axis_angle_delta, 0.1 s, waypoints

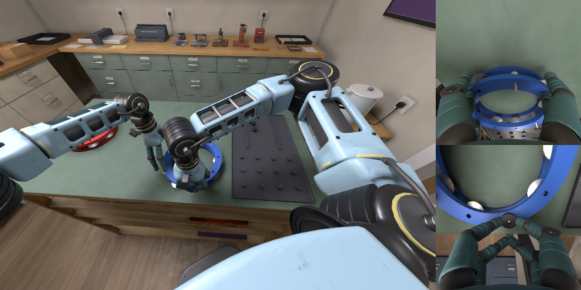R 345 -60 55, 0 0 -100, -49 -87 0, 17, tips 18 -16 131, 19 17 131, -19 5 127, -19 -5 127. L 517 -13 47, -13 -17 -98, 79 -61 0, 112, tips 19 66 131, 19 -66 131, -19 -66 131, -19 66 131. Base. Head -26 49. Camera 121 -34 497, 59 -29 -76, -44 -90 0

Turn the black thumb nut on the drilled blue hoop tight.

right position: 0.6 0.5 0.0; rotation: 0.00 0.00 -1.00 25.5; gripper: 0.2; thumb: 0.0 2.1 -0.9; index: 0.0 -3.1 -1.6; middle: 0.0 -1.9 -1.2; ring: 0.0 1.9 -1.2
left position: 0.0 0.0 -1.1; rotation: 0.87 -0.50 0.06 1.0; middle: 0.0 0.9 0.2; ring: 0.0 -0.6 0.1
base: 0.0 0.0 0.0
head: 0.7 -0.3
